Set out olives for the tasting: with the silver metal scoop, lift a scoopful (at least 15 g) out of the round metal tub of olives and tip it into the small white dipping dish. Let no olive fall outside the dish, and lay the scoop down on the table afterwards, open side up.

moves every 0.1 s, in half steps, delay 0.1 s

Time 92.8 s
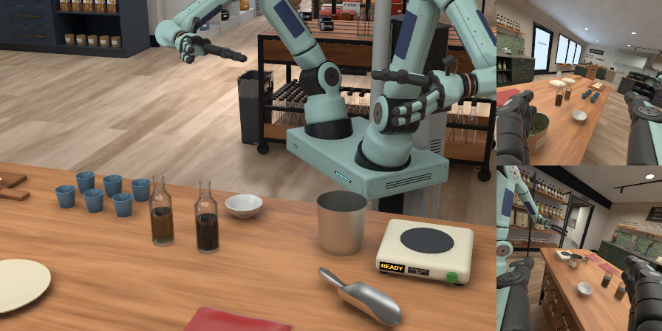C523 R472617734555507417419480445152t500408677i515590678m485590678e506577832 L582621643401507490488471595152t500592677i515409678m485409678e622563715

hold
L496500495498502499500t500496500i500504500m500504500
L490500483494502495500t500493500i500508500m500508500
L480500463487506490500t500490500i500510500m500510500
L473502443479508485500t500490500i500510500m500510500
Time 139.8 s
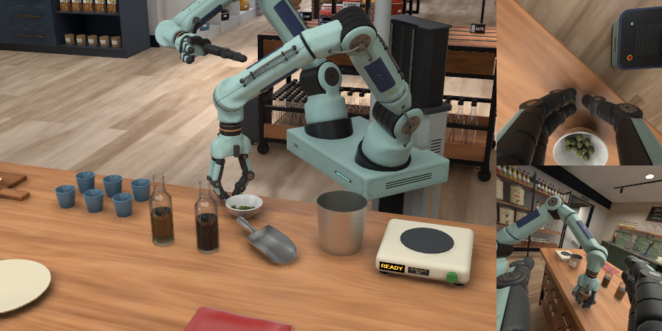C523 R472617734555507417419480445152t500408677i515590678m485590678e506577832 L482699672497600498591503542008t500516676i515486678m485484678e563589675

hold
Lm500501499
hold
Lm500501500
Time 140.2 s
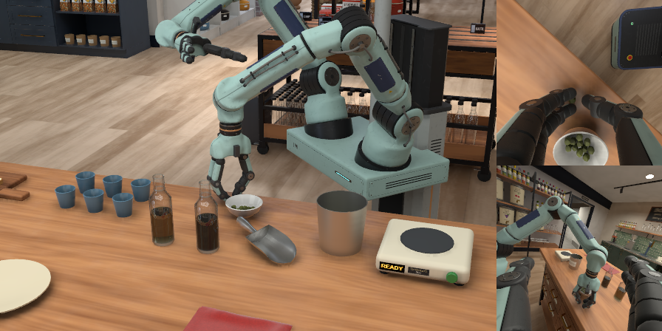C523 R472617734555507417419480445152t500408677i515590678m485590678e506577832 L482698672497600498591503542008t500516676i515486678m485485678e563589675

Lm500501500
hold
Lm500501500
hold
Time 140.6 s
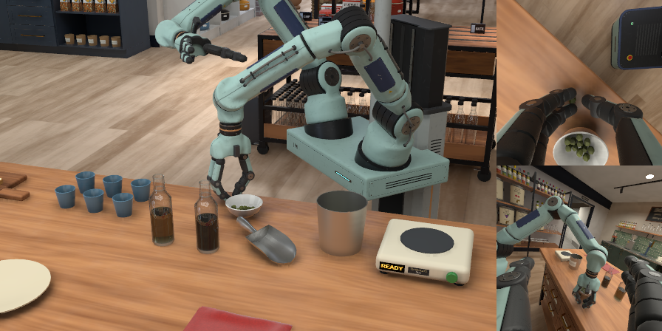C523 R472617734555507417419480445152t500408677i515590678m485590678e506577832 L482698672497600498591503542007t500516676i515486678m485486678e563589675

hold
Lm500501501
hold
hold
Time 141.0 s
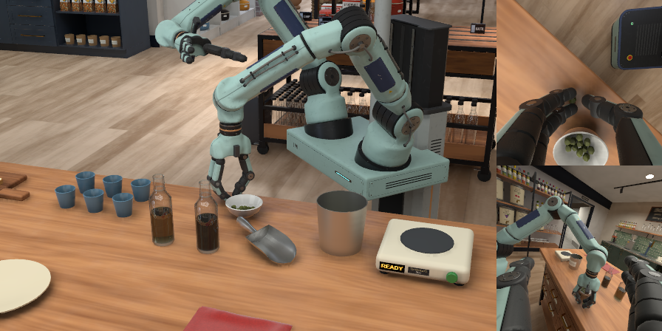C523 R472617734555507417419480445152t500408677i515590678m485590678e506577832 L482698672497600498591503542007t500516676i515486678m485487678e563589675

hold
Lm500499500
hold
hold
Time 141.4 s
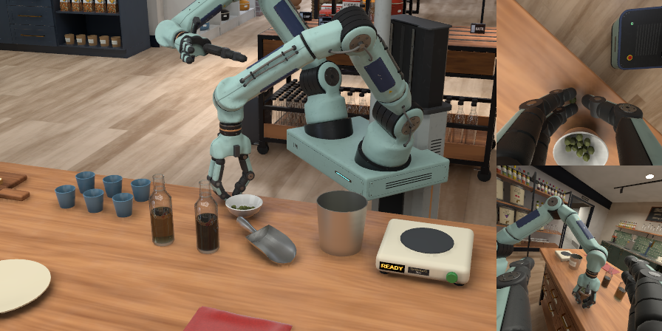C523 R472617734555507417419480445152t500408677i515590678m485590678e506577832 L482698672497600498591503542007t500516676i515486678m485486678e563589675

hold
hold
hold
hold
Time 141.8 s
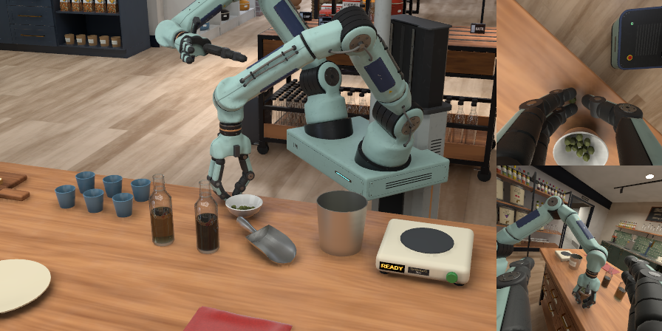C523 R472617734555507417419480445152t500408677i515590678m485590678e506577832 L482698672497600498591503542007t500516676i515486678m485486678e563589675

hold
Lm500499499
hold
hold
hold
